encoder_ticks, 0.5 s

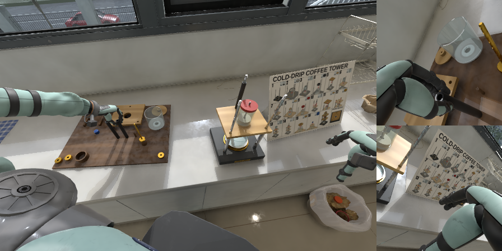R joints 64 84 -44 143 95 -99 107, 398 -225 1054, 0 0 -100, 100 0 0, 81, tips 13 -10 103, 18 89 104, 3 90 105. L joints 56 111 -88 108 116 -14 -11, 391 502 907, 0 0 -100, -98 18 0, 8, tips 12 -29 105, 21 -49 105, 5 -50 105. Torso joints 262. Base. Head 22 45. Camera 122 32 1384, 58 27 -77, 37 -93 -4
2778,3007,1542,3672,3129,917,3262,81,13,-10,103,18,89,104,3,90,105,2680,3311,1043,3281,3362,1891,1923,8,12,-29,105,21,-49,105,5,-50,105,262,0,0,2048,2299,2557

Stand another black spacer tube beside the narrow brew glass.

2778,3008,1542,3672,3129,918,3261,81,13,-10,103,18,89,104,3,90,105,2693,3337,1059,3294,3384,1857,1928,0,14,-44,100,18,-42,103,5,-43,103,262,0,0,2048,2299,2557
